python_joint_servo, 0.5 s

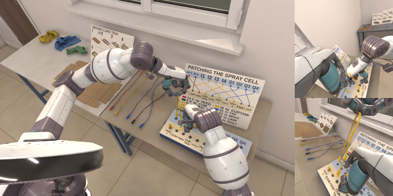R joints 64 37 -33 121 55 -83 28, 643 -72 184, -13 21 -97, 87 50 -1, 14, tips 24 34 134, 26 83 136, 9 54 93. L joints 103 37 -58 113 79 -77 34, 661 -25 370, -16 -18 -97, -75 67 0, 0, tips 24 -49 134, 28 -65 136, 9 -55 79. Torso joints 422. Base. Camera 165 -299 1084, 46 43 -78, 54 -83 -14
right.servo_j([1.110, 0.645, -0.569, 2.118, 0.967, -1.452, 0.483])
right.gripper.move(0.014)
right.move_thumb(0.024, 0.034, 0.134)
right.move_index(0.026, 0.083, 0.136)
right.move_middle(0.009, 0.054, 0.093)
left.servo_j([1.791, 0.644, -1.006, 1.975, 1.374, -1.349, 0.591])
left.gripper.move(0.000)
left.move_thumb(0.024, -0.049, 0.134)
left.move_index(0.028, -0.065, 0.136)
left.move_middle(0.009, -0.055, 0.079)
torso.move(0.422)
base.move(0.000, 0.000, 0.000)

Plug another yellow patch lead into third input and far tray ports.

right.servo_j([1.112, 0.623, -0.590, 2.135, 0.939, -1.464, 0.513])
right.gripper.move(0.006)
right.move_thumb(0.024, 0.038, 0.134)
right.move_index(0.026, 0.073, 0.136)
left.move_thumb(0.025, -0.054, 0.131)
left.move_index(0.029, -0.059, 0.133)
